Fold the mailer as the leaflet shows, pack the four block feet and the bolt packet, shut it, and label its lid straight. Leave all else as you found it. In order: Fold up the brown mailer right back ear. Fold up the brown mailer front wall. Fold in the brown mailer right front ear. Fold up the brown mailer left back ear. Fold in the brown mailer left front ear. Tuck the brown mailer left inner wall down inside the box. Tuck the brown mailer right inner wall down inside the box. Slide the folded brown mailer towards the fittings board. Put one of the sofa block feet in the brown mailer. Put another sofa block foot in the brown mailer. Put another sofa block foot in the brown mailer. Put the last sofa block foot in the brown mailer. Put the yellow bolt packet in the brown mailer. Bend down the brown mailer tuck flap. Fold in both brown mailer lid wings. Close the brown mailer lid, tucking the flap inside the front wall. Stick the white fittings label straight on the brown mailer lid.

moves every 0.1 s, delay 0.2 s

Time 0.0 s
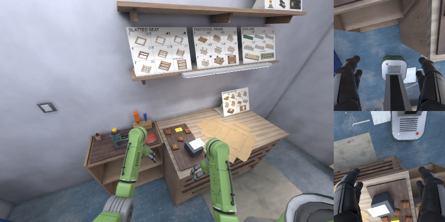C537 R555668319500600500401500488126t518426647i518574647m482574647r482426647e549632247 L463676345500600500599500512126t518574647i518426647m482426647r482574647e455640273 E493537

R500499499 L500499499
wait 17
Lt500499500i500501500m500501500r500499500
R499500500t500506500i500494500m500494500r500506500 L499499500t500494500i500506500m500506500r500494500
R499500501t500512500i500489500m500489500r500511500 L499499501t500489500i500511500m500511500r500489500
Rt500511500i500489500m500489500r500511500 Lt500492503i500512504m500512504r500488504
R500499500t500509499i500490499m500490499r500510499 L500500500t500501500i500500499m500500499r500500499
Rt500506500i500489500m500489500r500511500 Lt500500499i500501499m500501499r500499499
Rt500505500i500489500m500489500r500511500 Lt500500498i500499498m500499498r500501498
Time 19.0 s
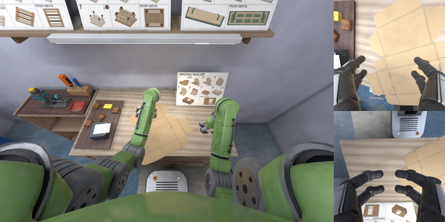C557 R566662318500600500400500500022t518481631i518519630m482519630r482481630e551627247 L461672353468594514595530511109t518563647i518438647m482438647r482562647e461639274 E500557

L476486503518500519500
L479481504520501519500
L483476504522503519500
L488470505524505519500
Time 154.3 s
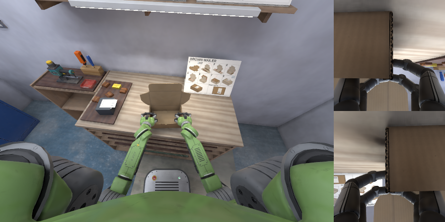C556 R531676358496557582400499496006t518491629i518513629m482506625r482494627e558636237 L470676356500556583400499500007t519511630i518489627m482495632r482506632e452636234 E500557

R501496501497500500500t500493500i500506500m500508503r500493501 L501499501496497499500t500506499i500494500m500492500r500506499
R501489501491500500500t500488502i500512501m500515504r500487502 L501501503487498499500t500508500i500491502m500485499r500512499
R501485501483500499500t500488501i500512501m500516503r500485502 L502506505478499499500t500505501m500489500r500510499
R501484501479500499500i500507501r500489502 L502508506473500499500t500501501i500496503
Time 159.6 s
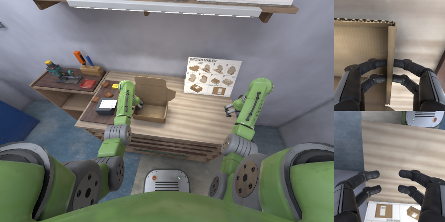C557 R609651344500600504400500500037t518474630i518526630m482526631r482474631e574611279 L441682376502599510401500513005t519511630i518490630m482490630r482510630e451620296 E500557

Lt500498499i500504498m500505498r500495498
Lt500501500i500499500m500499500r500501500
Lt500501500
Lt500502500i500498500m500498500r500502500
Lt500502500i500498500m500498500r500502500
Lt500506500i500494500m500494500r500506500
Lt500511501i500489500m500489499r500511499
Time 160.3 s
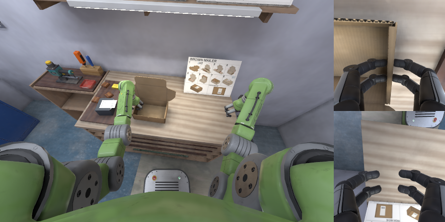C557 R609651344500600504400500500037t518474630i518526630m482526631r482474631e574611279 L441682376502599510401500513009t519513630i518488630m482488631r482512631e451620296 E500557

Lt500515501i500484501m500485500r500515500
Li500487500m500487500r500513500
Li500492500r500508500
hold
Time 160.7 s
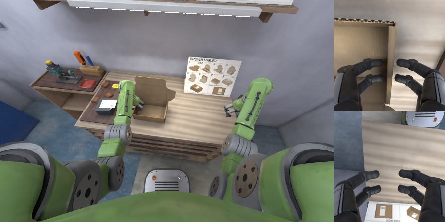C557 R609651344500600504400500500037t518474630i518526630m482526631r482474631e574611279 L441682376502599510401500513030t519524631i518478631m482478630r482522630e451620296 E500557

Lm500499500
Lt499500499
L501500502
L501489501499500500500
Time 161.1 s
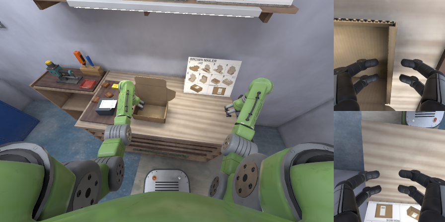C557 R609651344500600504400500500037t518474630i518526630m482526631r482474631e574611279 L441682376502599510401500513044t519530631i518470631m482470631r482530631e451620296 E500557

L500477500497499501500
L500471500497499501500
L501471497497500500500
L504471483497500500500
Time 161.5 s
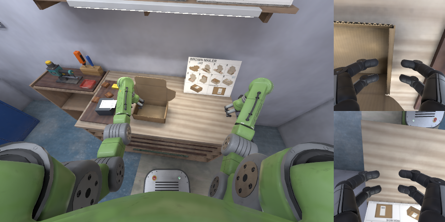C557 R609651344500600504400500500037t518474630i518526630m482526631r482474631e574611279 L441675376501600508401500512044t518530630i518470631m482470631r482530631e451618296 E500557

L507471468498499500500
L508470461499498500500
L508470460499498500500
L508472463498498500500
